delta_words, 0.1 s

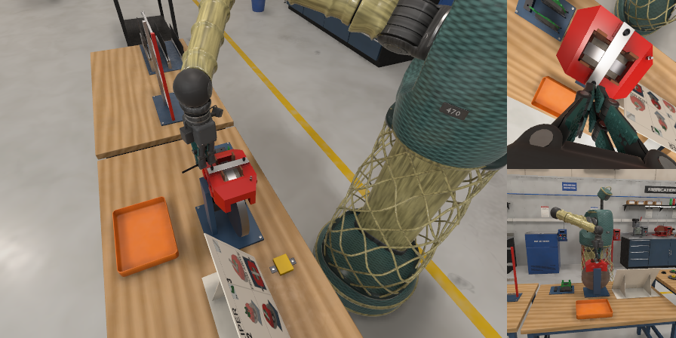R -135 569 576, 0 100 0, 61 0 -79, 4. Base. Camera 944, 1 72 69, 100 -1 0

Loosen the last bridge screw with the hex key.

R left 3 down 1 away 7 cw 25 close 4 B500500500
